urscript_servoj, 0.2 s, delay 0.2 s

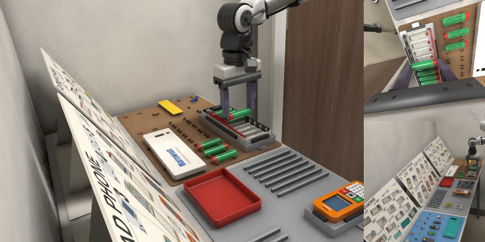R joints 97 100 -93 132 -84 81 100, 543 -185 76, -1 1 -100, 91 40 0, 64. Torso joints 614. Base. Camera 670 556 405, 3 -90 -43, -99 2 -10
servoj([1.6989, 1.7500, -1.6262, 2.3052, -1.4661, 1.4115, 1.7472])
rq_move(107)
set_torso([0.614])
set_base([0.000, 0.000, 0.0000])

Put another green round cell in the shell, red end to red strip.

servoj([1.6511, 1.7642, -1.6613, 2.2909, -1.4693, 1.4392, 1.7627])
rq_move(129)
set_base([0.000, 0.000, 0.0001])
